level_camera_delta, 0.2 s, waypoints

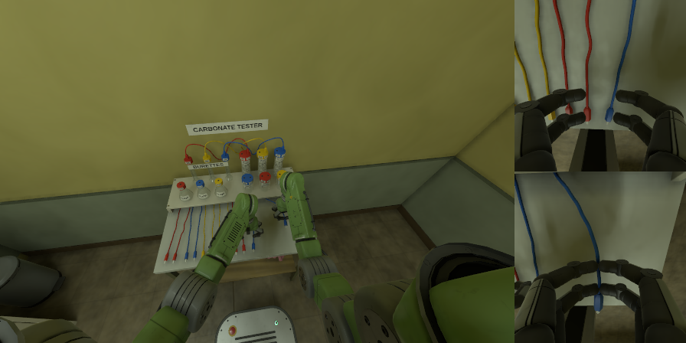R 130 757 419, -1 100 0, 99 1 14, 0, tips 18 -10 132, 18 5 132, -18 6 132, -18 -10 132. L -45 789 341, -1 100 0, 99 1 15, 38, tips 18 27 130, 18 -27 131, -18 -28 130, -18 27 131. Base. Camera 831, 0 73 69, 100 0 0

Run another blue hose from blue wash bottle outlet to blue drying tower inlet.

R511495506500500499500t500507495i500488493m500489493r500512493 L519502501500500499499t500501500i500500500m500500500r500500500 B500500500
